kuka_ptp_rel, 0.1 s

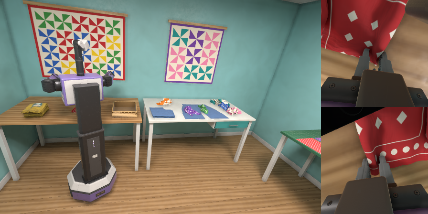R joints 93 31 48 96 73 50 88, 478 -143 15, 7 10 -99, 57 82 12, 23. L joints 90 -10 51 86 73 67 -127, 368 -69 14, 5 10 -99, -41 -90 -11, 23. Torso joints 833. Base. Camera -1482 329 881, 70 -60 -39, -62 -78 9

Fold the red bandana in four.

R: PTP_REL {A1 0.02, A2 0.07, A3 0.05, A4 0.14, A5 -0.25, A6 -0.26, A7 0.35}
R: GRIP(17.7)
L: PTP_REL {A1 0.01, A2 -0.24, A3 -0.18, A4 -0.28, A5 0.10, A6 0.31, A7 -0.43}
L: GRIP(17.4)
